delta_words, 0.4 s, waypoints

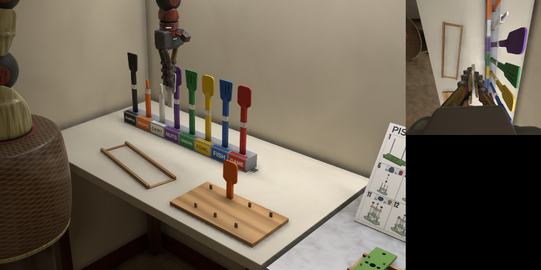R -111 607 1774, 0 100 -1, 68 1 73, 3. Base. Camera 889, 0 42 91, 100 0 0

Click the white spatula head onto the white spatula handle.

R left 56 up 35 away 137 tipaway 1 close 3
